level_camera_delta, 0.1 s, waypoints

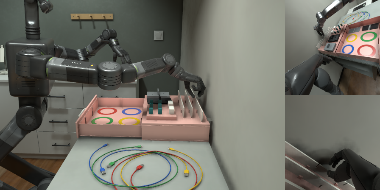R 264 371 1155, 27 96 -1, 96 -27 -4, 14, tips 15 33 125, 24 61 125, 6 61 125, -10 40 66, -22 40 60. L -140 309 1504, 0 100 0, -74 0 68, 96, tips 15 12 123, 21 -106 124, 4 -106 125, -13 -107 122, -28 -104 102. Base. Camera 1324, 0 31 95, 100 0 0

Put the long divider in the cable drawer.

R500525499499500500499t500501499m500499500r500500500l500500500 L500500500 B499500500
